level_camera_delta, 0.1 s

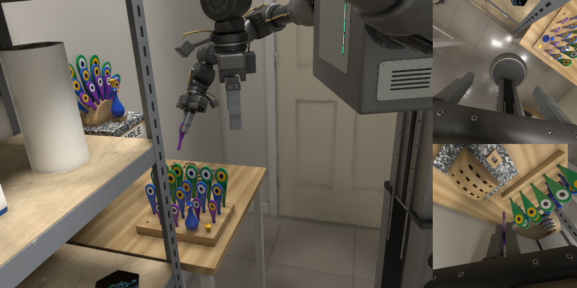R -148 438 1223, -37 78 -50, 70 -12 -70, 5. L 17 223 698, 0 100 0, -1 0 100, 110. Base. Camera 663, -3 38 92, 100 8 0

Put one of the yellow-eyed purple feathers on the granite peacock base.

R515516552496482509495 L499500500 B500500500
